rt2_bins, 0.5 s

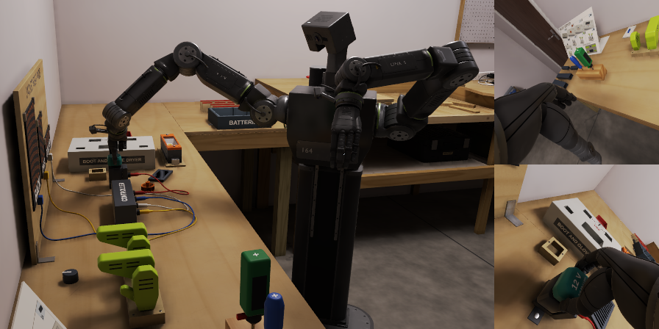R 158 -725 102, -1 1 -100, -85 -52 0, 45, tips 12 10 105, 19 67 105, 5 67 105, -9 36 47, -18 35 43. L 542 51 302, 0 0 -100, -100 0 0, 81, tips 13 10 103, 18 -89 104, 3 -90 105, -11 -90 102, -24 -88 86. Base. Camera 1647 107 628, -93 -22 -31, -25 97 3

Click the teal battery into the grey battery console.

0 128 128 116 128 128 128 161 128 128 128 128 128 128 128 128 128 128 128 128 128 128 128 128 129 128 128 128 128 0 128 128 128 128 128 128 128 128 128 128 128 128 128 128 128 128 128 128
